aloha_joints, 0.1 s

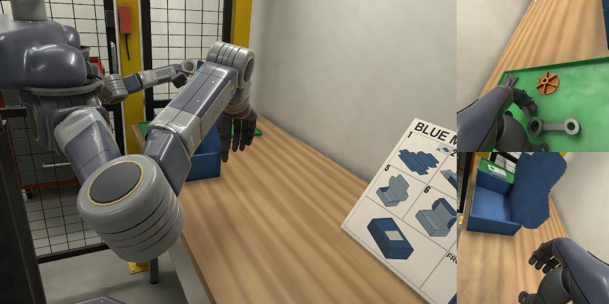R joints 73 88 -64 113 108 -78 -13, 396 -203 1024, 0 1 -100, 57 82 0, 46, tips 14 17 124, 21 78 125, 4 77 125, -13 77 122, -27 80 109. L joints 57 69 -61 55 88 -81 -61, 570 397 869, 0 0 -100, -65 76 0, 54, tips 15 -13 125, 23 -81 125, 6 -82 125, -10 -40 66, -21 -39 59. Torso joints 510. Base. Camera 113 -823 1321, 38 83 -40, 92 -39 6
[1.003, 1.211, -1.064, 0.958, 1.540, -1.413, -1.057, 0.56, 0.015, -0.013, 0.125, 0.023, -0.081, 0.125, 0.006, -0.082, 0.125, -0.010, -0.040, 0.066, -0.021, -0.039, 0.059, 1.281, 1.539, -1.125, 1.975, 1.879, -1.359, -0.228, 0.48, 0.014, 0.017, 0.124, 0.021, 0.078, 0.125, 0.004, 0.077, 0.125, -0.013, 0.077, 0.122, -0.027, 0.080, 0.109, 0.510, 0.000, 0.000, 0.000]

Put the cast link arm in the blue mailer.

[1.002, 1.212, -1.064, 0.958, 1.540, -1.413, -1.057, 0.38, 0.015, -0.025, 0.125, 0.023, -0.069, 0.125, 0.006, -0.070, 0.125, -0.010, -0.040, 0.066, -0.021, -0.039, 0.059, 1.280, 1.539, -1.125, 1.975, 1.879, -1.359, -0.228, 0.48, 0.015, 0.017, 0.124, 0.021, 0.077, 0.125, 0.003, 0.078, 0.125, -0.013, 0.077, 0.122, -0.027, 0.080, 0.109, 0.510, 0.000, 0.000, 0.000]
